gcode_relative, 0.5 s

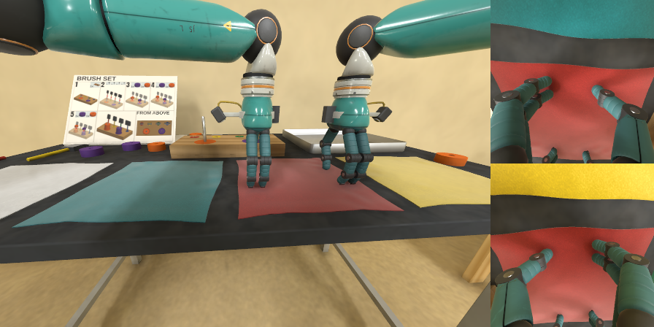R 524 -199 17, -2 -1 -100, -100 -7 2, 60, tips 0 -39 145, 12 38 147, -12 38 146. L 510 -19 17, -1 1 -100, 100 5 -1, 60, tips 0 39 146, 12 -39 147, -12 -37 147. Base. Head 0 20. Camera 191 0 152, 94 0 -34, 0 -100 0

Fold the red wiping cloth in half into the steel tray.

T1 G91 G1 X-0.2 Y-0.8 Z0.6 A0.0 B0.0 C0.0 S23.2
T1 M100 (thumb) 0.0 18.5 -3.5
T1 M100 (index) 0.0 -14.8 -2.4
T1 M100 (middle) 0.0 -15.3 -1.6
T2 G91 G1 X0.8 Y-0.2 Z-0.8 A-0.1 B-0.1 C-0.1 S23.8
T2 M100 (thumb) 0.0 -17.6 -3.5
T2 M100 (index) 0.0 14.5 -2.6
T2 M100 (middle) 0.0 15.6 -3.5
